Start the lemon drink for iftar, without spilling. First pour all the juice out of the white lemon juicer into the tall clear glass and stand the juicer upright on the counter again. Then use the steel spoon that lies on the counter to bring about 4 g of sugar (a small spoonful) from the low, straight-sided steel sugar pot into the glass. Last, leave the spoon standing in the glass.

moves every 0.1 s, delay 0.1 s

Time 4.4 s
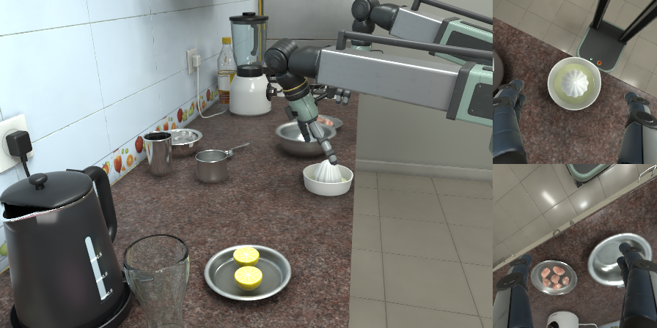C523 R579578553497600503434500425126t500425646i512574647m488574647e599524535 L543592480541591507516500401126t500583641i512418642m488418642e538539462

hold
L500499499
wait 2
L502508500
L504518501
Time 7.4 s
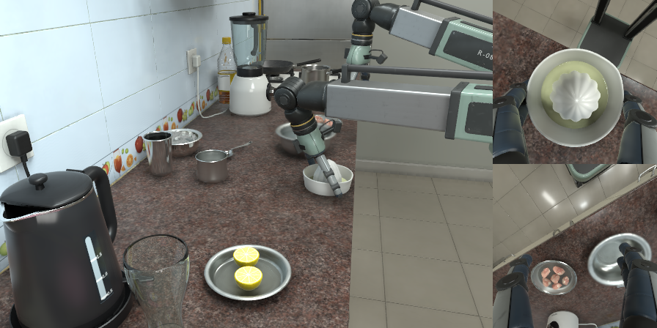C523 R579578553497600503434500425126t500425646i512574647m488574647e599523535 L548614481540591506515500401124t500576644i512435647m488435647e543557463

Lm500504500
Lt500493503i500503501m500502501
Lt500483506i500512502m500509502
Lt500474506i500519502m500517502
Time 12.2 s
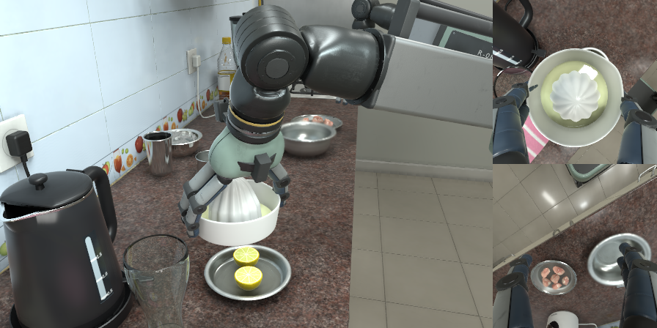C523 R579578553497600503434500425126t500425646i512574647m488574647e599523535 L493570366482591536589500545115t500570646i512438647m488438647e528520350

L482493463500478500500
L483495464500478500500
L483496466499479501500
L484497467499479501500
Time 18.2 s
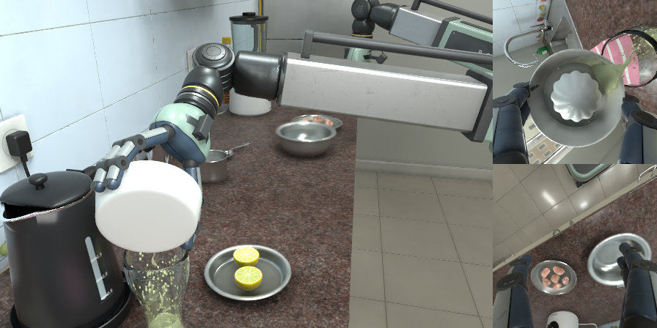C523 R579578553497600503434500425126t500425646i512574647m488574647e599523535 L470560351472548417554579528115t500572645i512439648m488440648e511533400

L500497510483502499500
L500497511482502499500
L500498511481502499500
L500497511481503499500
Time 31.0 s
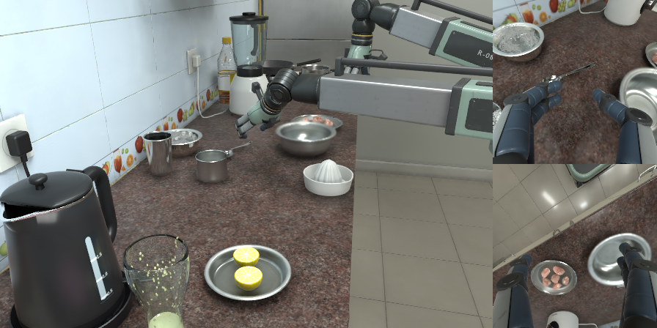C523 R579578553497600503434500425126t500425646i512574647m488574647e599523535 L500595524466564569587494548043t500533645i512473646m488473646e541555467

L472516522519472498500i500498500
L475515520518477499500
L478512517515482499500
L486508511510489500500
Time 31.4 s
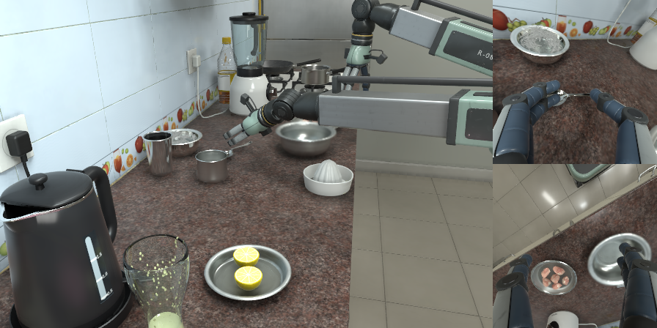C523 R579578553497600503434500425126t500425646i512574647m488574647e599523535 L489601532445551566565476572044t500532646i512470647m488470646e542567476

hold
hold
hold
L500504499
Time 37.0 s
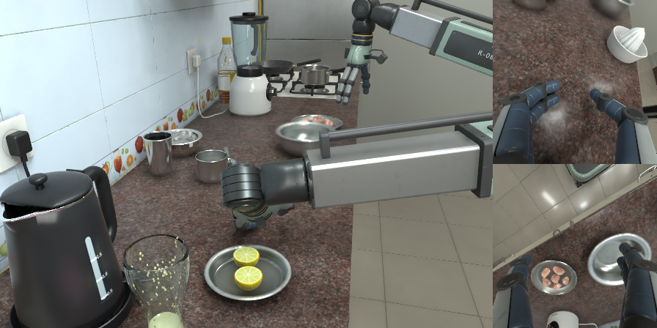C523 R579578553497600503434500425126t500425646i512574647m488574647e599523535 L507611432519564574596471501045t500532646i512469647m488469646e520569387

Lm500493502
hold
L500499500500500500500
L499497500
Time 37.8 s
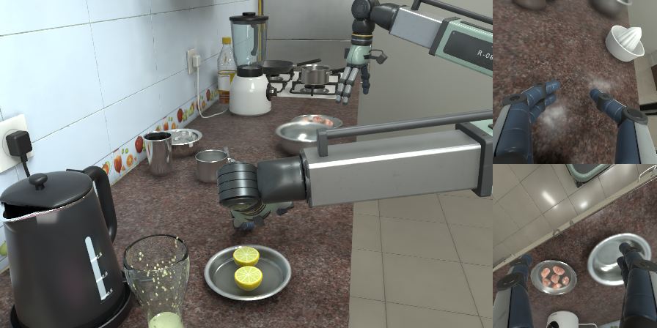C523 R579578553497600503434500425126t500425646i512574647m488574647e599523535 L507609431520565574596470500048t500532646i512469647m488463648e519567386

L500465500m500506499
L500474500
L500486500
hold
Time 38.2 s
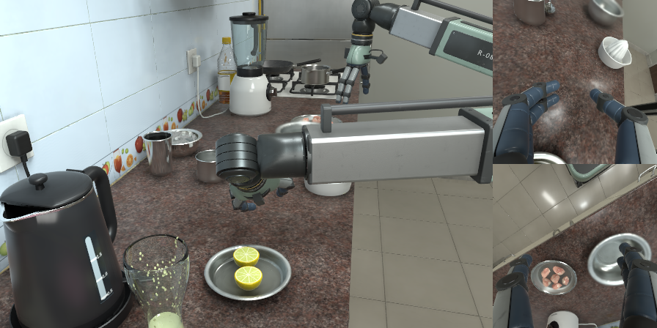C523 R579578553497600503434500425126t500425646i512574647m488574647e599523535 L507598431520565573596470500045t500532646i512469647m488469647e519557386

hold
hold
L497497511498494500500
L495495523496488501500
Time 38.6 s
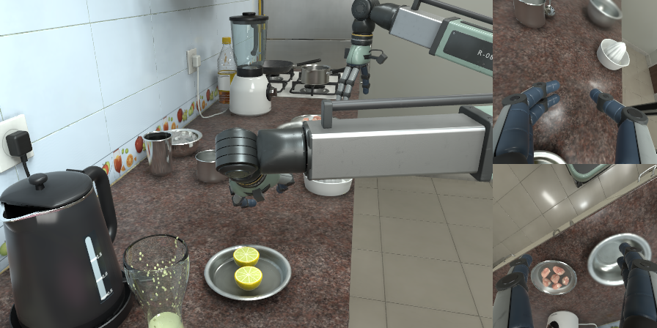C523 R579578553497600503434500425126t500425646i512574647m488574647e599523535 L507597431520565573595470500045t500532646i512469647m488469647e519556386

L493492538494482501500
L492491546494478501500
L491490553493475500500
L491490556493474500500
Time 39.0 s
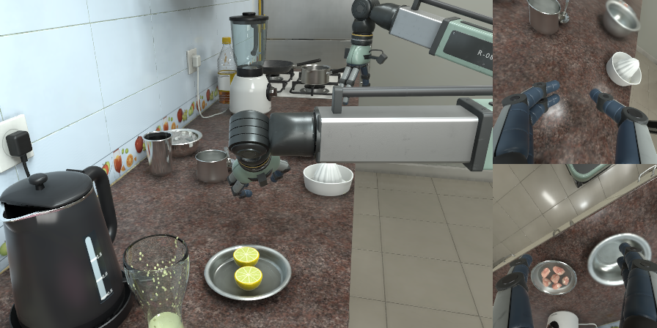C523 R579578553497600503434500425126t500425646i512574647m488574647e599523535 L504595442506569572594471520045t500532646i512469647m488469647e525552397

L491491559494474501500
L492491560494474502500
L493492560495475502500
L494494560496475502500
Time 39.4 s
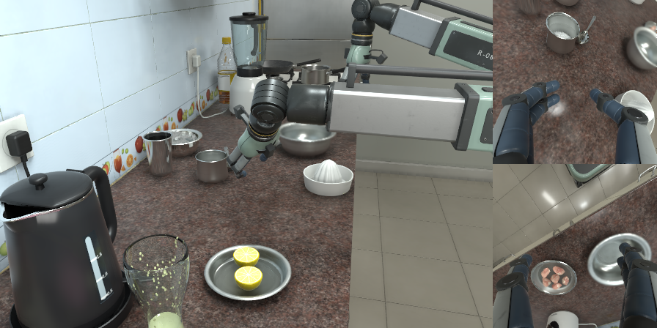C523 R579578553497600503434500425126t500425646i512574647m488574647e599523535 L500593463484575564583474550045t500532646i512469647m488469647e534547417

L494495560497476503500
L494497561498476504500
L494499561499477505500
L493502560500477506500
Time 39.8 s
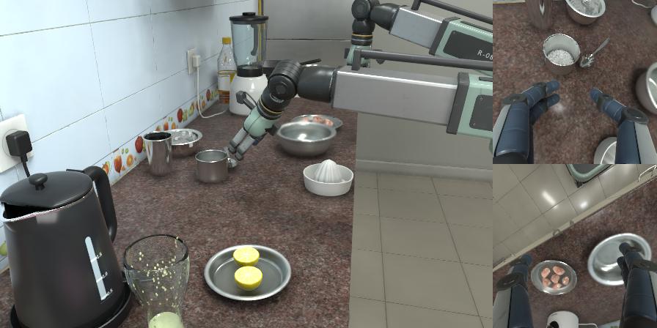C523 R579578553497600503434500425126t500425646i512574647m488574647e599523535 L497591484465578552564479574045t500532646i512469647m488469647e541545441

L490506559501477507500
L488510557502477507500
L485516552503478508500
L483521545504480508500
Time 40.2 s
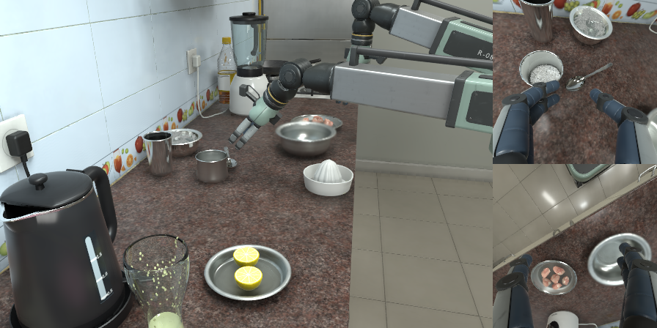C523 R579578553497600503434500425126t500425646i512574647m488574647e599523535 L494593505446574540543483589045t500532646i512469647m488469647e547548466

L483522536504483508500
L484521526503486507500
L490514515502491504500
hold
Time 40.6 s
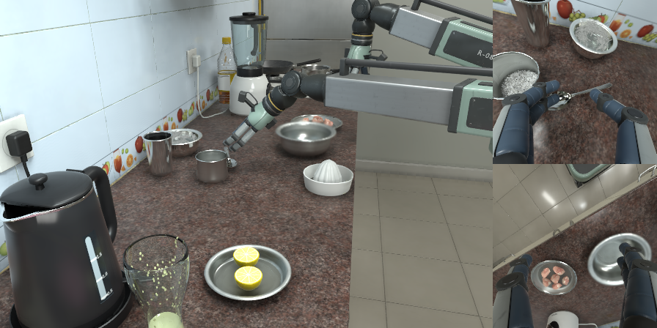C523 R579578553497600503434500425126t500425646i512574647m488574647e599523535 L487600519432567529524482596045t500532646i512469647m488469647e547558484

hold
hold
hold
hold
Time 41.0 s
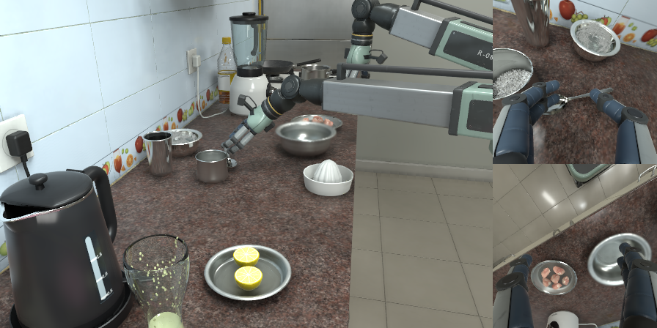C523 R579578553497600503434500425126t500425646i512574647m488574647e599523535 L486602521430566527520482596045t500532646i512469647m488469647e547560487

L499499498
L499500497
hold
hold
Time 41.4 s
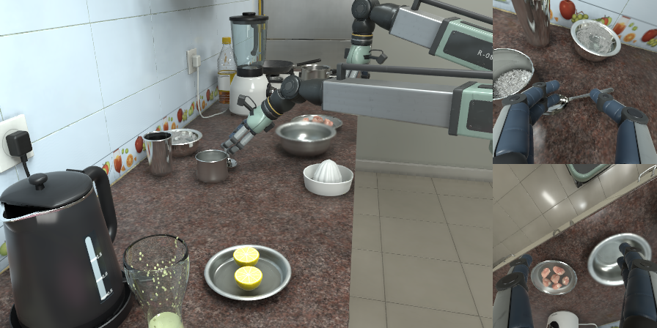C523 R579578553497600503434500425126t500425646i512574647m488574647e599523535 L486602520430566527520482596045t500532646i512469647m488469647e547560487

hold
L500502500
L501506500
L501510500
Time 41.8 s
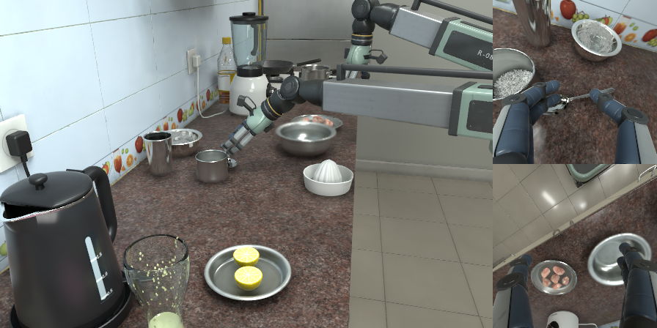C523 R579578553497600503434500425126t500425646i512574647m488574647e599523535 L486603520430566527520482596045t500532646i512469647m488469647e547561486

L501512500
L501512500
L501510500
L501506500
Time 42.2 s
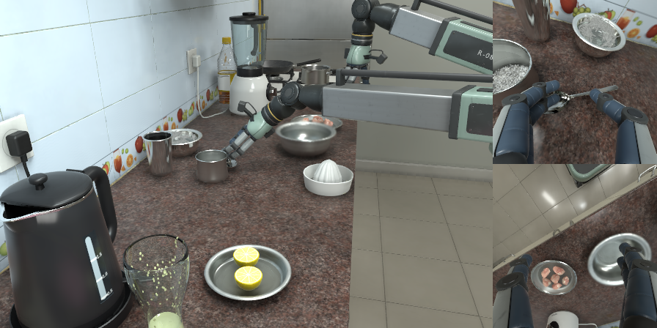C523 R579578553497600503434500425126t500425646i512574647m488574647e599523535 L486607520430566527520482596045t500532646i512469647m488469647e547564487

hold
hold
L500500499
hold
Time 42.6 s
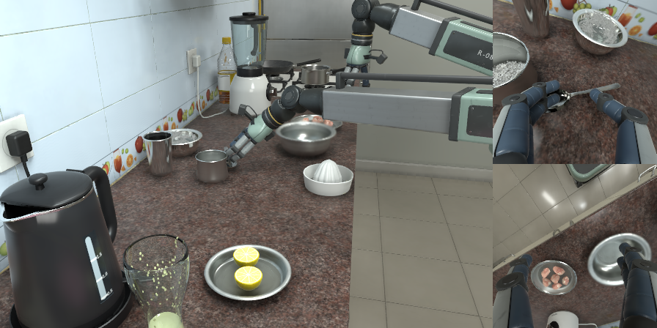C523 R579578553497600503434500425126t500425646i512574647m488574647e599523535 L486609521430566527520482596045t500532646i512469647m488469647e547566487

hold
L500501499
L500502499
L500504499
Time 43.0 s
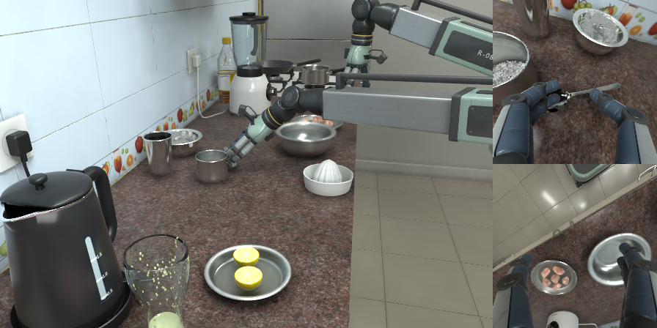C523 R579578553497600503434500425126t500425646i512574647m488574647e599523535 L486609521430566527520482596045t500532646i512469647m488469647e547566487

L500504500
L500505500
L500504500
L500505499
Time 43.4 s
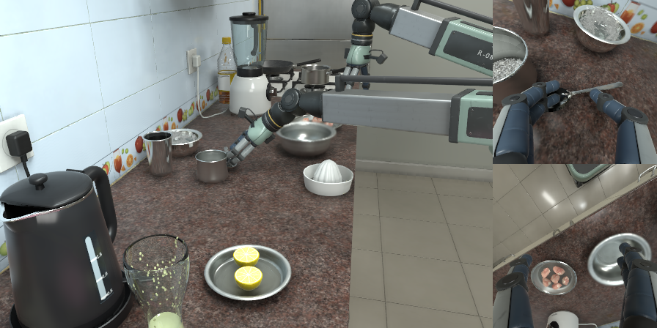C523 R579578553497600503434500425126t500425646i512574647m488574647e599523535 L486611521430566527520482596045t500532646i512469647m488469647e547568487

L500499500
L500499500500500500500
hold
hold
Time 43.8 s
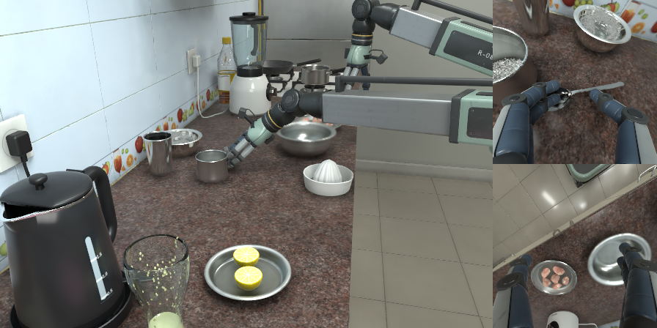C523 R579578553497600503434500425126t500425646i512574647m488574647e599523535 L486611520430566527521482596045t500532646i512469647m488470646e547568487

hold
hold
hold
L500500499m500499500
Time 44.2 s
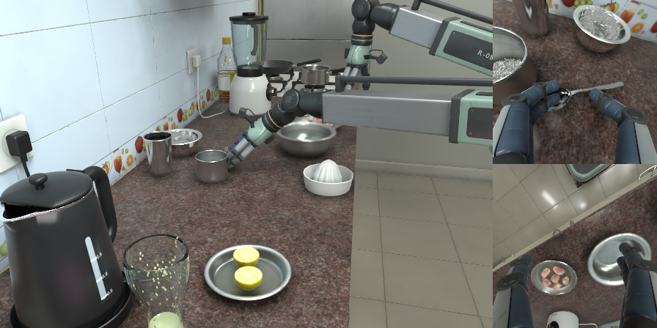C523 R579578553497600503434500425126t500425646i512574647m488574647e599523535 L486611521430566527521483596045t500532646i512469647m488470647e547568487

L501501499
L503502496500500499500
L506503493500500498500
L510503489499500497500
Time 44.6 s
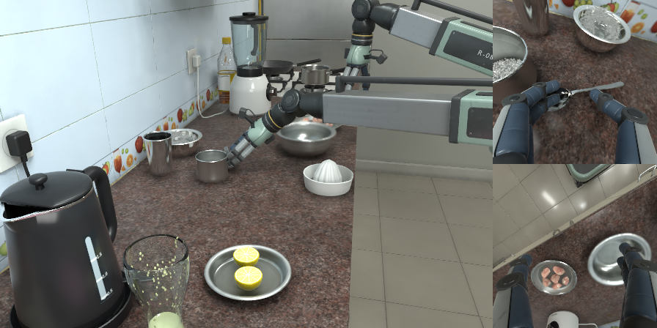C523 R579578553497600503434500425126t500425646i512574647m488574647e599523535 L487611520430566527521483596044t500532646i512469647m488470646e548568487

L512502487499500496500
L514502484499501496500m500496501
L515502482500501495500
L516502480499501495500m500494502
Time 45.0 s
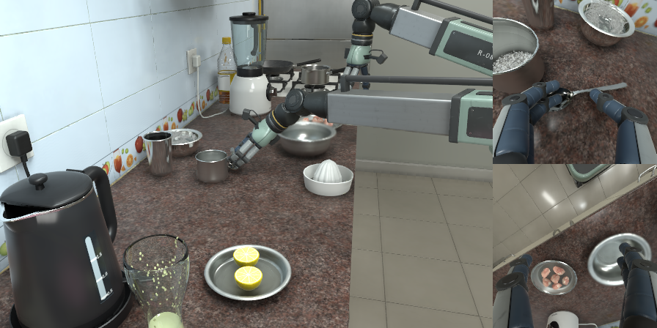C523 R579578553497600503434500425126t500425646i512574647m488574647e599523535 L490611517432568527521483596043t500532646i512469647m488473646e550567483

L516502480499500495500m500493502
L516502479499500495500
L515503479499501495500m500492502
L515503478499501495500
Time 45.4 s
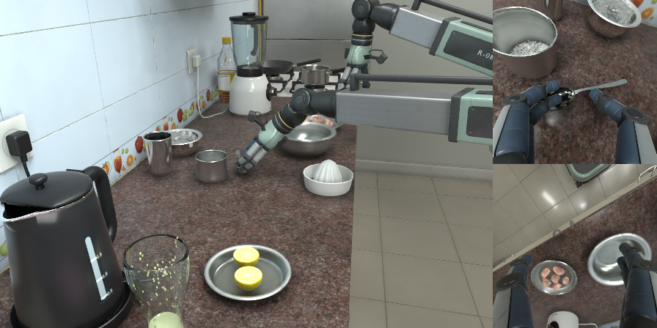C523 R579578553497600503434500425126t500425646i512574647m488574647e599523535 L496611510436572527521483596043t500532646i512469647m488472646e553565477

L514503478499501495500m500492501
L514503479499500495500m500491501
L512503481499500495500m500490501
L510503484
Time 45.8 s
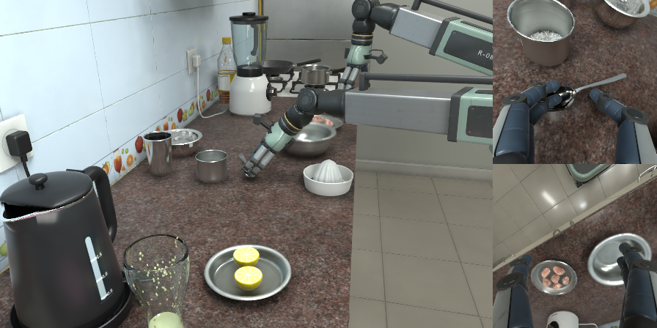C523 R579578553497600503434500425126t500425646i512574647m488574647e599523535 L501611503440575527521483596043t500532646i512469647m488472646e556563470

L508503486500500497500m500490502
L505503490m500489502
hold
hold
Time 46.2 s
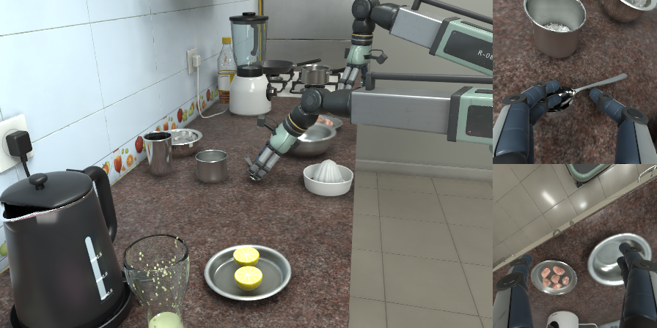C523 R579578553497600503434500425126t500425646i512574647m488574647e599523535 L504611499443577527521482596044t500532646i512469647m488471646e558562466

Lm500488502
hold
L501503497500500499500
L503503493m500487502
L506503488499500498500
L509503482499500497500
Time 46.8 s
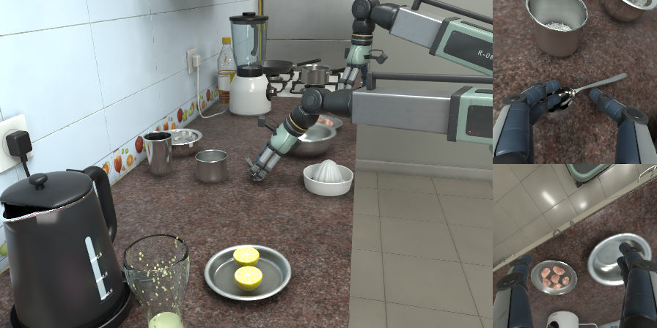C523 R579578553497600503434500425126t500425646i512574647m488574647e599523535 L505611498443578527521482596044t500532646i512469647m488470646e559562466

L511503478499500496500
L512503474500501495500
L514502472500501495500
L514502470500501495500
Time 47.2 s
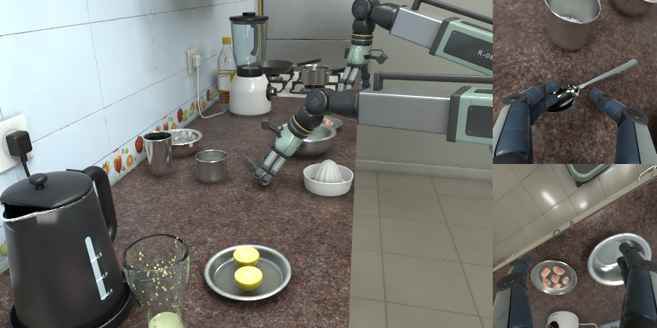C523 R579578553497600503434500425126t500425646i512574647m488574647e599523535 L508611491446580526521483596046t500532646i512469647m488466647e561561460

L514502469499500495500m500494501
L513502468499500496500
L512502468499500496500m500496501
L511502467500501497500
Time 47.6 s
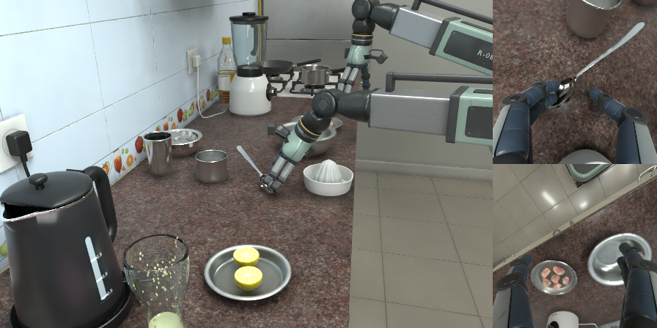C523 R579578553497600503434500425126t500425646i512574647m488574647e599523535 L513612481450583526521483596047t500532646i512469647m488465647e564559451

L510502467500501496500m500497501
L510502467
L509502467499500497500m500496501
L508502467m500496500
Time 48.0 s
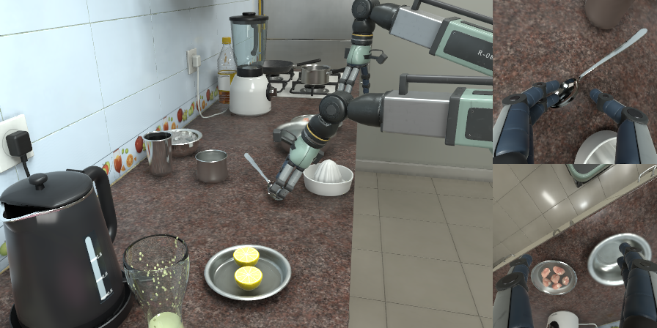C523 R579578553497600503434500425126t500425646i512574647m488574647e599523535 L517612470453585526521482596045t500532646i512469647m488468647e566558441

L507502467499500498500
L507502468500500498500
L506502470500500498500
L505502475
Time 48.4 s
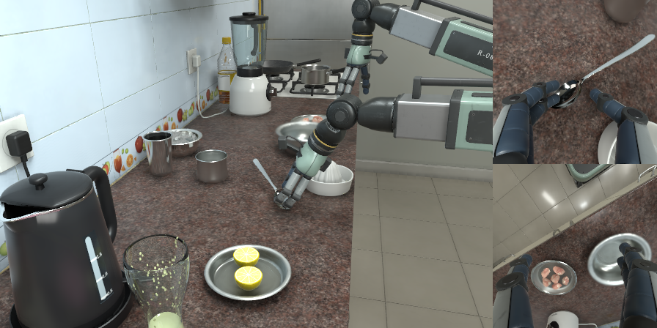C523 R579578553497600503434500425126t500425646i512574647m488574647e599523535 L520612459455586525521483596045t500532646i512469647m488470646e569558431

L503502479
L502502487
hold
L500502497
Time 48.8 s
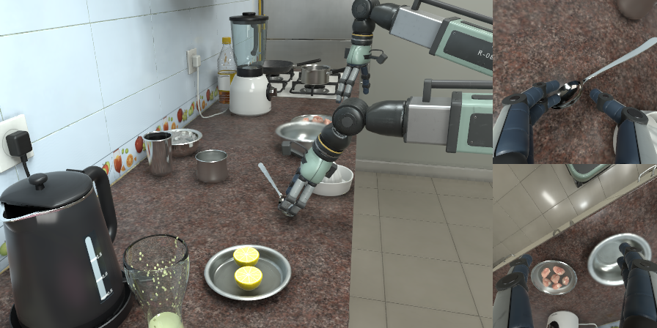C523 R579578553497600503434500425126t500425646i512574647m488574647e599523535 L521612452456586526521482596044t500532646i512469647m488470646e570558425

Lm500493502
hold
L500499500m500492502
L500497499
L500494498
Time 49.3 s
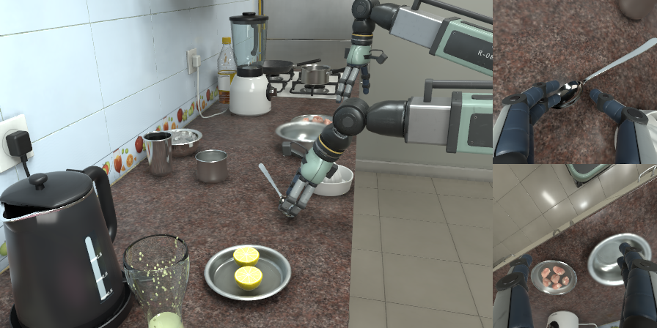C523 R579578553497600503434500425126t500425646i512574647m488574647e599523535 L521612451456586525521482596045t500532646i512469647m488470647e570558425

L500487498m500494501
L500479499
L500473500m500499500
L499471500m500505499
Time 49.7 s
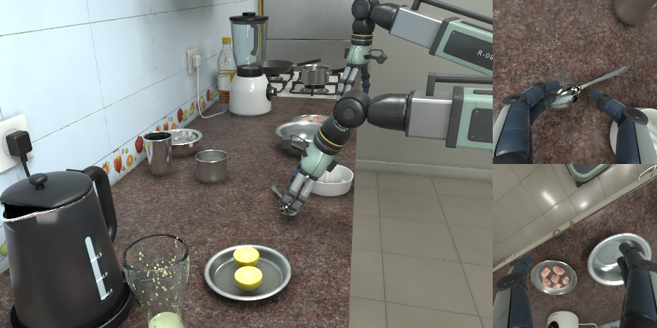C523 R579578553497600503434500425126t500425646i512574647m488574647e599523535 L521607451456586525521482596048t500532646i512469647m488463648e571554425

L499478500m500506499
Lm500505499
hold
hold
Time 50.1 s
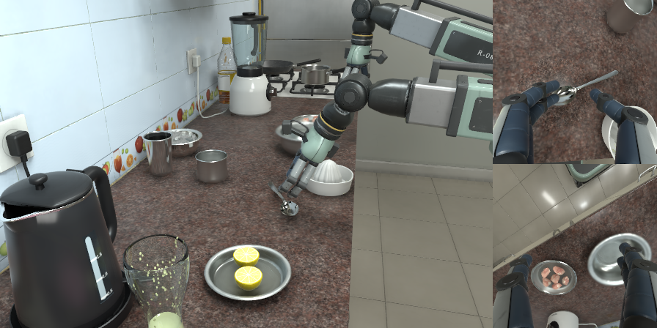C523 R579578553497600503434500425126t500425646i512574647m488574647e599523535 L521600451456586525521482596045t500532646i512469647m488469647e570548425

hold
hold
L501499500
hold
hold
L500500500
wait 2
L500499500
Lt500502500i500498500m500499500
Lt500511503i500489503m500489503
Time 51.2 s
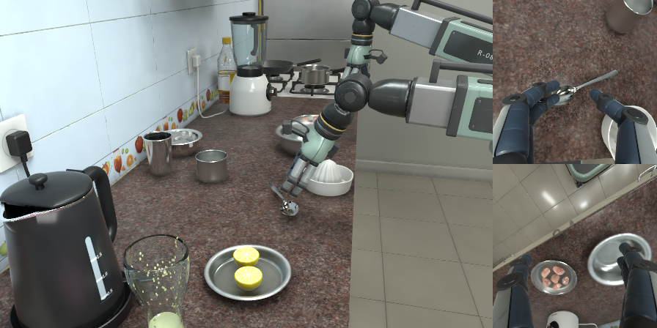C523 R579578553497600503434500425126t500425646i512574647m488574647e599523535 L521600451456586525521482596045t500532646i512469647m488469647e571548425

Lt500527504i500478503m500478503
Lt500537500i500466500m500465500
Lt500531497i500468497m500468497
Lt500516497
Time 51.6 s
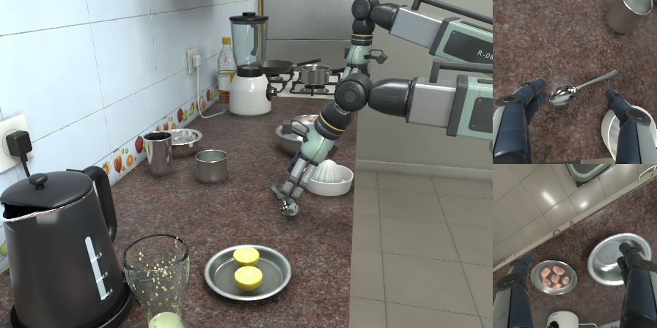C523 R579578553497600503434500425126t500425646i512574647m488574647e599523535 L521600451456586525521482596105t500563649i512441649m488441650e571548425

Lt500509497i500490498
hold
Lt500502499
L499500503499503499500t500489500i500511500m500510500
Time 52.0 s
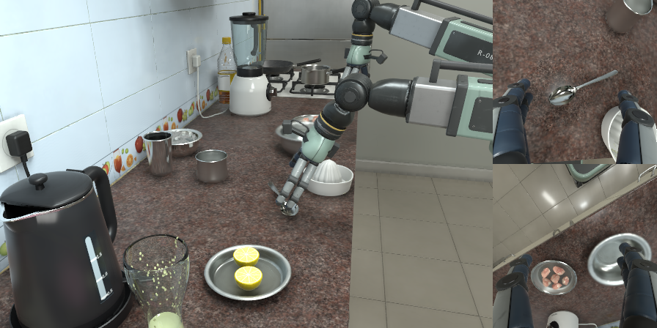C523 R579578553497600503434500425126t500425646i512574647m488574647e599523535 L521600451456586525521482596126t500576645i512426647m488427647e571548425

L496501509496508498500t500487500i500512500m500512500
L492502516493515496500t500489499i500511499m500510499
L487502522491521494500t500492499i500510499m500510499
L483502524489526493500t500494500i500511500m500511500
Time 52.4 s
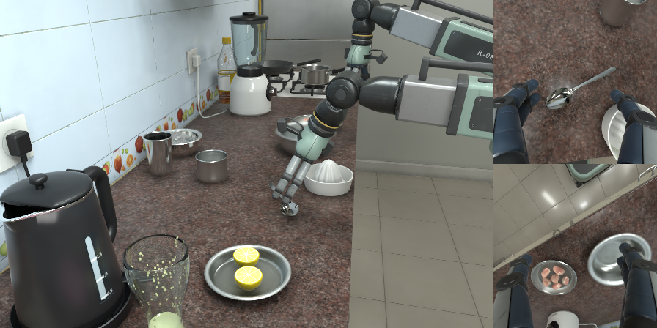C523 R579578553497600503434500425126t500425646i512574647m488574647e599523535 L520601455462589525532487594106t500562645i512439647m488440647e567548428

L480502523488528493500t500494500i500512500m500512500
L480503522487530493500t500494500i500513499m500512499
L481503521487531492500t500493500i500512494m500512494
L484504522487531492500t500492500i500513488m500512488
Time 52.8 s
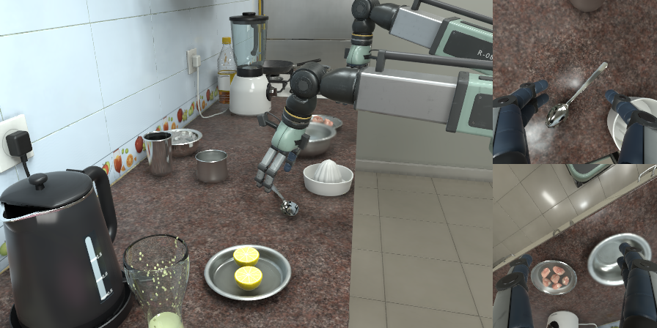C523 R579578553497600503434500425126t500425646i512574647m488574647e599523535 L513602463478595522561496579083t500554645i512455646m488454646e551546437

L489505523488531492500t500491499i500512486m500513486
L496506525488530492500t500491495i500511490m500511490
L502507527489529492500t500491491i500510495m500511495
L506506528490526492500t500490489i500510499m500509499
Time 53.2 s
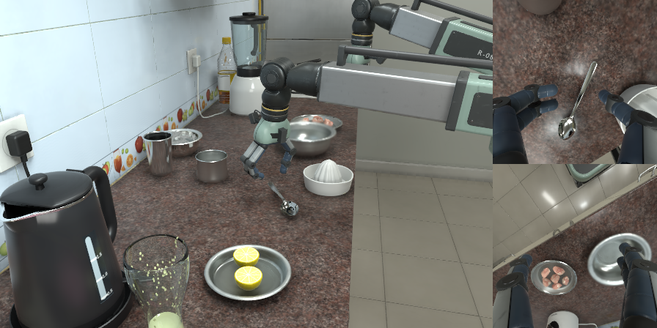C523 R579578553497600503434500425126t500425646i512574647m488574647e599523535 L510605471495599512586499550055t500543643i512471631m488471631e537545450

L509506525491522493500t500488489i500505500m500505500
L508504519493516495500t500490493i500504500m500504500
L505502511496509498500t500493496
Lt500495499i500502500
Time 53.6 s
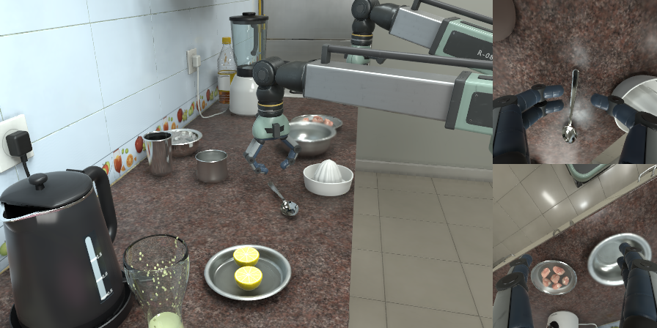C523 R579578553497600503434500425126t500425646i512574647m488574647e599523535 L513607480504600501596496527034t500529630i512478631m488478631e532546464

Lt500495500
Lt500496500
Lt500495499i500502499m500503499
Lt500499500i500501500m500501500
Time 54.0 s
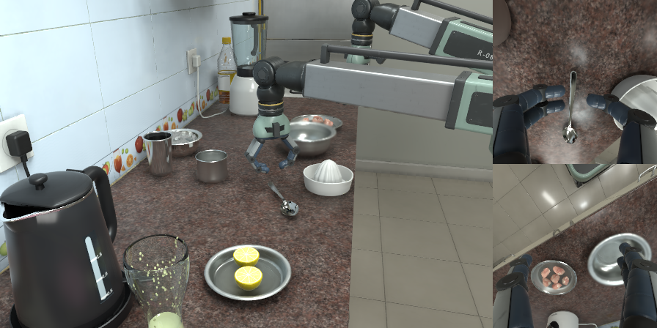C523 R579578553497600503434500425126t500425646i512574647m488574647e599523535 L514607480504600501597496525027t500524630i512480631m488479631e532546466

Lt500497499i500503499m500503499
L499502499t500499500i500499500m500499500
L495508498
L490514497
L488518496501500499500
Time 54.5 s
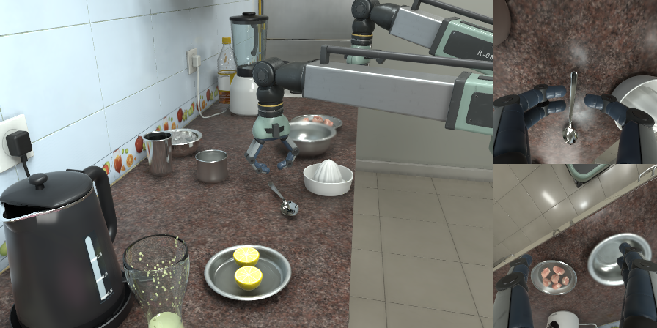C523 R579578553497600503434500425126t500425646i512574647m488574647e599523535 L513608480504600501597496526024t500521629i512480630m488480630e532547466

L489518496
L492516497
L496512499
hold
